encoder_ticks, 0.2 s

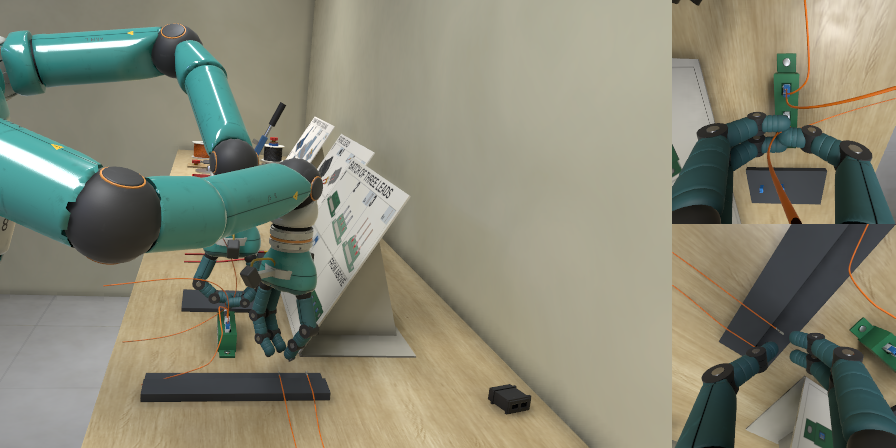R joints 78 41 -56 80 72 -93 -80, 549 -142 50, 0 -1 -100, -65 76 0, 11, tips 0 -15 145, 12 14 147, -12 14 147. L joints 118 30 -112 88 107 -56 71, 478 -1 55, 2 0 -100, -100 6 -2, 0, tips 0 3 124, 12 -3 128, -12 -3 127. Torso joints 451. Base. Camera 421 -1020 435, 21 95 -22, 98 -19 9
2939,2516,1407,2960,2862,990,1143,11,0,-15,145,12,14,147,-12,14,147,3388,2384,777,3045,3267,1416,2850,0,0,3,124,12,-3,128,-12,-3,127,451,0,0,2048

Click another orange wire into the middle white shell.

2938,2515,1407,2959,2862,991,1142,11,0,-15,145,12,14,147,-12,13,147,3392,2411,815,3050,3276,1375,2693,24,0,24,131,12,-23,131,-12,-16,131,451,0,0,2048
